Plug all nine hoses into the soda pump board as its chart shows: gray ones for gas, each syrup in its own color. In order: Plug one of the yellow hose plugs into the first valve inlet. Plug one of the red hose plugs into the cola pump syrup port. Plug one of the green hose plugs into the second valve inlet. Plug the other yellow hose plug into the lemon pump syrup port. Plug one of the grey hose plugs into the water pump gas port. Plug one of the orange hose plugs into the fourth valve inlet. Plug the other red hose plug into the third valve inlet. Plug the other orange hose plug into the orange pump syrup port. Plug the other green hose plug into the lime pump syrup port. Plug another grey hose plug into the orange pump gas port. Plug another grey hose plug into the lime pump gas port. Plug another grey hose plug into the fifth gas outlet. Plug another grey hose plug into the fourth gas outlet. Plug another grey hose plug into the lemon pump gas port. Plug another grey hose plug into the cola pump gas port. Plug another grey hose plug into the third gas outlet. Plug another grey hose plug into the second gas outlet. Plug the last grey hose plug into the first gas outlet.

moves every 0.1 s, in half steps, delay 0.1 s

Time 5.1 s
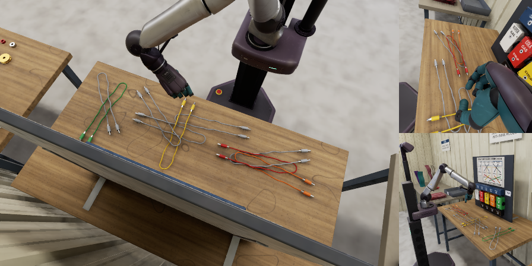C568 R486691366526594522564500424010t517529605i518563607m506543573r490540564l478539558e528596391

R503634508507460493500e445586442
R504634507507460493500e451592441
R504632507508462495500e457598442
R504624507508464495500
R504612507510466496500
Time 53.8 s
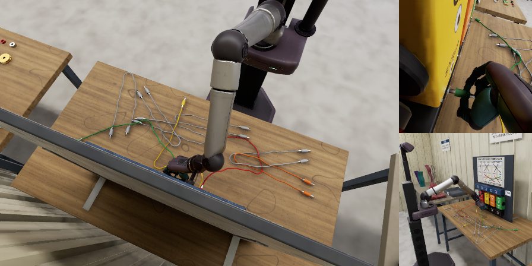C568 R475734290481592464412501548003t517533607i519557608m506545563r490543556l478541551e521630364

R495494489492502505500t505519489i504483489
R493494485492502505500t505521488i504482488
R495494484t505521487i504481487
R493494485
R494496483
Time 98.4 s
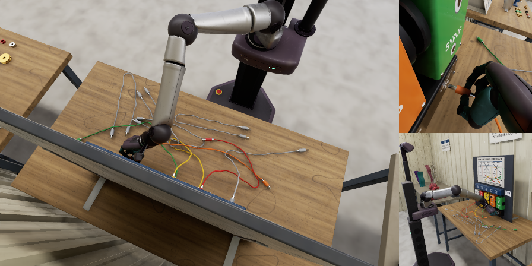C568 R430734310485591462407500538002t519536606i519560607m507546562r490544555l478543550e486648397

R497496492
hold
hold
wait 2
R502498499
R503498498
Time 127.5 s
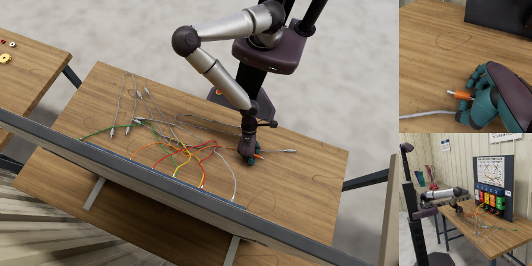C568 R561749317542588480458500409013t517527606i517567608m507543574r490541566l478539559e488653390

Rt500505500i501495500
hold
Ri500495500
Ri500495500
Ri500495500
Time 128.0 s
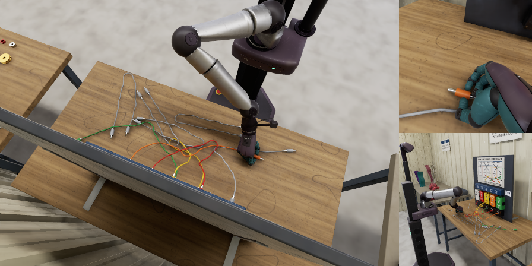C568 R561749317542588480458500409007t518530607i518562608m507543574r490541566l478539559e488653390

Rt500499500i501495500
Ri500499499
Rt500505498i501496498m500500499r500500499l501500499
Rt500510496i501492496m500500497r500500497l501500497
Rt500512494i502489494
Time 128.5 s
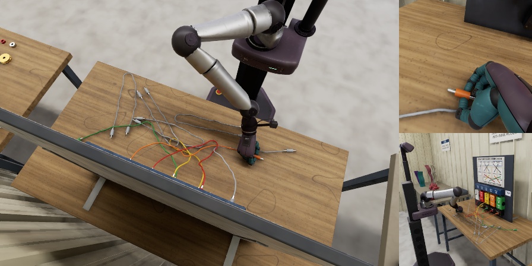C568 R561749317542588480458500409004t518531607i519557607m507543573r490541566l479539559e488653390

Rt500511495m500500497r500500497
Rt501511495m500500497r500500497l500500498
Rm500500497l501500498
Ri502489495m500500497r500500497l501501498
Rt500511494m500500497r500500497l500501498
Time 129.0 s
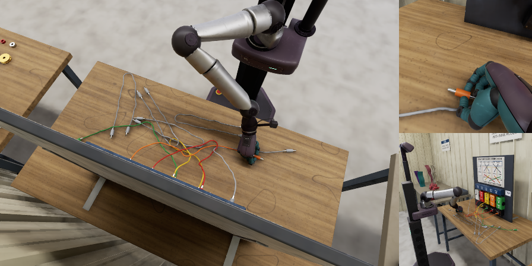C568 R561749317542588480458500409002t518533606i518557608m507543568r490540561l479539555e488653390

hold
R500490500t501517491i503484490m500500497r500501497l500500498
R501472502t502521487i505480486m500501498l500501498
R501444502500504500500t502522487m500501498
R501418502500512500500i504479486r499501499
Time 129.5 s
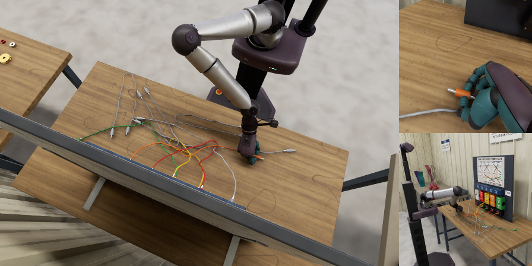C568 R561747317542588480458500409002t518533607i519557608m507544564r490541557l479541552e488651390

R499396503500524500500m500501498l500501499e522408510
R496382505500534500500e530398514
R479382516500544500500r500501499e530396529
R447398528500550500500e525402551
R415426541500552500500e511422571
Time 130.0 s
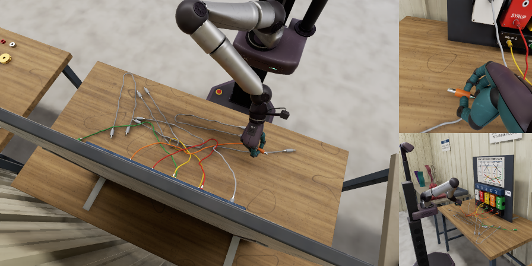C568 R559723318537588471438500422002t518533607i519557609m507545562r490542556l478542551e494630393

R392454549500550500500e498446584
R381474551500548500500e492462585
R374484548501546502500e492470585
R372484540501544502500e498472579
R368482531501544502500e503474569
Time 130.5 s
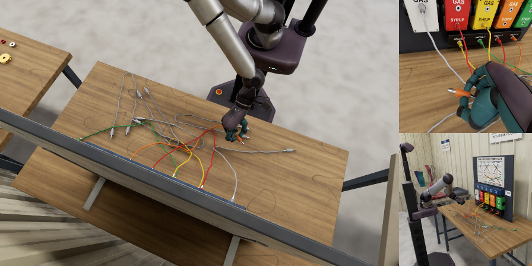C568 R534714328523588460413500450002t518533607i519557609m507545562r490543556l478542551e494618411

R369478521500544500500e507474557
R368476512500544500500e510478546
R369474506500544500500e511482533
R367474503501544502500e509488522
R370476499501546502500e503494508
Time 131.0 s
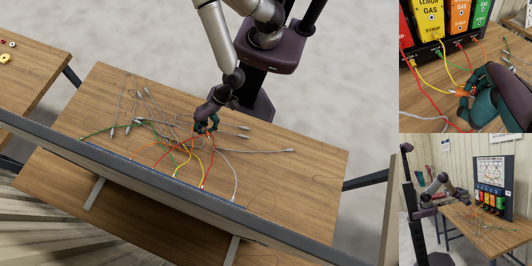C568 R503710331509589454402500482002t518533607i519557609m507545562r490543556l478542551e495612424

R370480492501546502500e496504493
R370486477500546500500e490516473
R374496461500546500500e484532451
R381504445500544500500e479546433
R391512431501542502500e478558417
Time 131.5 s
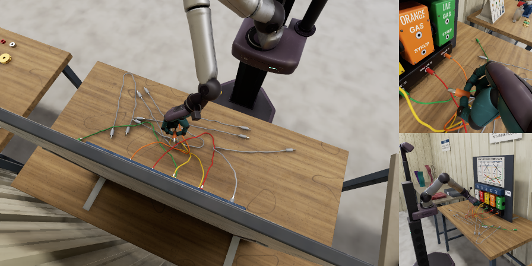C568 R473707326492589455402500517002t518533607i519557609m507545562r490543556l478542551e494614422

R404518423501534502500
R425526417501524502500
R447528422501514502500
R465526432
R481518451
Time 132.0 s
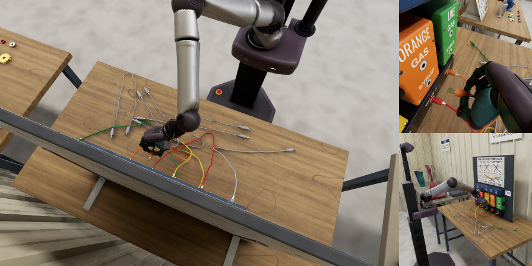C568 R454712309483589458407500537002t518533607i519557609m507545562r490543556l478542551e491628403

R491510475498500501500
R499502491
hold
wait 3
R503498501
hold
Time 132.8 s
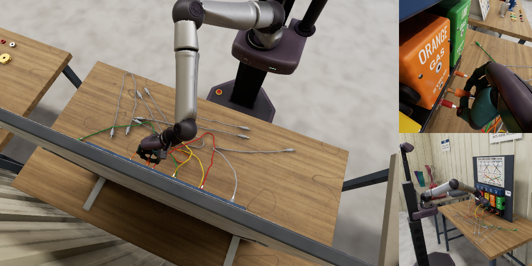C568 R452714304483589458407500538002t518533607i519557609m507545562r490543556l478542551e491632397

hold
R500496496500506500500
R497494492502512499500
R495494489504512500500
R495494489504506500500
R495496489
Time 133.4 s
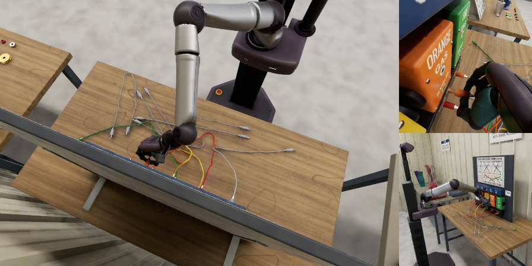C568 R452713302481590460410500543002t518533607i519557609m507545562r490543556l478542551e492633395

R496498490
R496498490
R499498494
R500498496
hold
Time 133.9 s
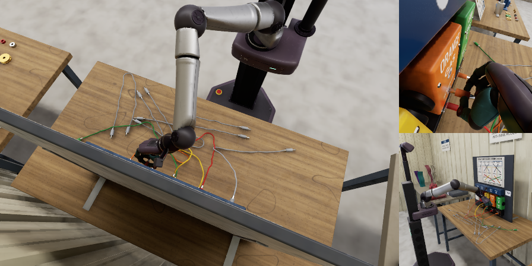C568 R451713300481590461410500543002t518533607i519557609m507545562r490543556l478542551e492635392

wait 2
R500498500
R501498497
R499498494498500501500
R497498492497500502500
R498496489495500503500
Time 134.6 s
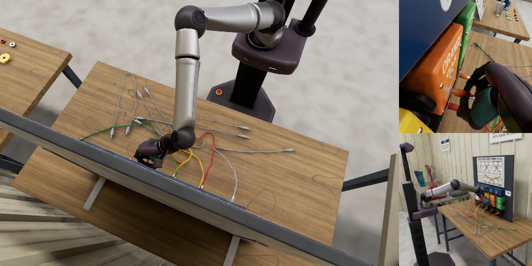C568 R450713299481590461410500543002t518533607i519557609m507545562r490543556l478542551e493635391

R498494485494500501500
R498494485
R497494483497500502500
R497494480
R496494479
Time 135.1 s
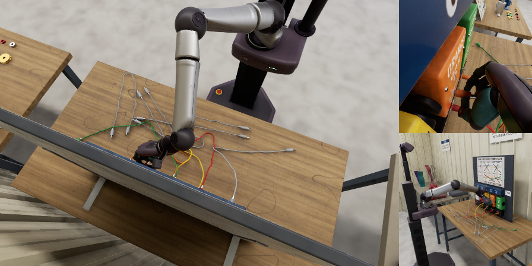C568 R449713297480589458410500544002t516534607i518557609m507545562r490543556l478542551e493636391

hold
hold
Rt507521487i505479484
hold
hold
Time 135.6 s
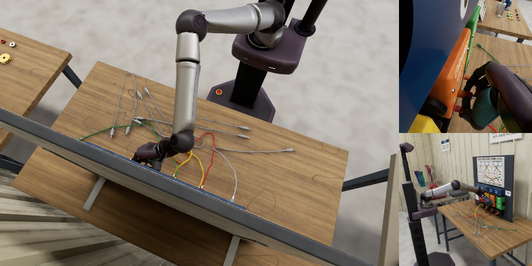C568 R449713296479588458410499544002t514534606i518557609m507545562r490543556l478542551e493637389

R502498499
R502498503
R504500507
R504498507
R504498507
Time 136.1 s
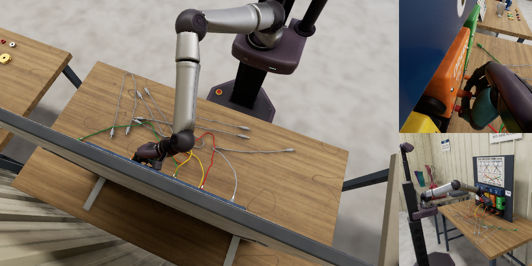C568 R449713296479588457410500543002t515534607i518557609m507545562r490543556l478542551e493636390

hold
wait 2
R501498502
hold
hold
R502498503t506522486
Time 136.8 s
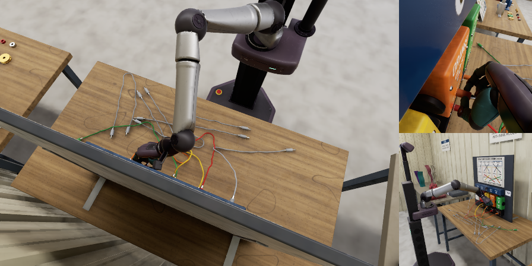C568 R449713296479588458410500543002t517534607i518557609m507545562r490543556l478542551e493636390

Rt504514493i503487492
Rt501502499i501497499
Rt500498500i500501500
Rt500496500i500504500
Rt500493500i499510499m500499502r500499501l500499501
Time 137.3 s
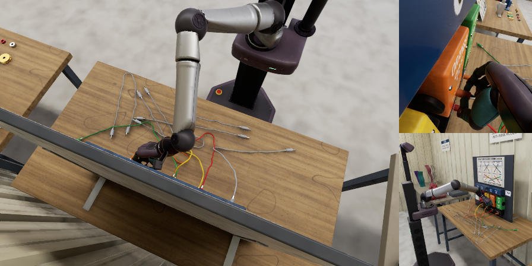C568 R449713296479588458410499543004t517532607i518558610m507545562r490543556l478542551e493636390

Rt499491499i498511498m500499506r500497503l500500503
Rt500496500i499507499r500498506l500499504
Rt500501499i500501499m500500506l501498506
R503488505m499500506r500500503
R507466519m499500505r500500502l500499502
